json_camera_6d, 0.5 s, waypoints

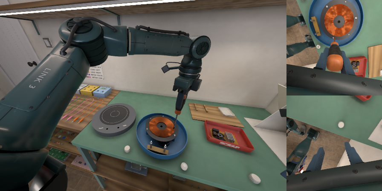R 410 203 256, 0 86 50, 95 -16 28, 54. L 156 33 398, -1 86 51, 67 -37 65, 29. Base. Camera 481, 0 -86 -51
{"right": {"position": [0.410, 0.203, 0.256], "rotation": [-0.321, -0.475, 0.819, 0.947, -0.164, 0.276], "gripper": 0.054}, "left": {"position": [0.156, 0.033, 0.398], "rotation": [-0.746, -0.348, 0.568, 0.666, -0.375, 0.645], "gripper": 0.029}, "base": [0.000, 0.000, 0.000]}

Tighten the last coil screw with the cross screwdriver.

{"right": {"position": [0.410, 0.203, 0.256], "rotation": [-0.321, -0.475, 0.819, 0.947, -0.164, 0.276], "gripper": 0.054}, "left": {"position": [0.164, 0.058, 0.402], "rotation": [-0.744, -0.349, 0.570, 0.668, -0.377, 0.641], "gripper": 0.000}, "base": [0.000, 0.000, 0.000]}
